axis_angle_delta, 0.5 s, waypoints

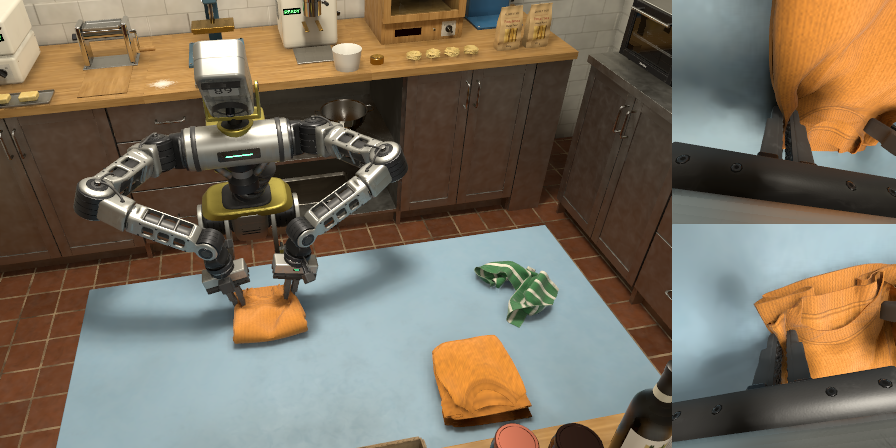R 413 -50 839, 1 21 -98, 0 98 21, 8. L 414 84 839, 0 -22 -98, 0 -98 22, 5. Base. Camera 1515 33 1932, -78 13 -62, 18 98 -2

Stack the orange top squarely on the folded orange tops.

right position: 0.1 0.0 0.5; rotation: 0.06 1.00 -0.02 1.1; gripper: 0.8
left position: 0.0 0.0 0.4; rotation: 0.15 0.99 0.00 1.5; gripper: 0.4
base: 0.0 0.0 0.0
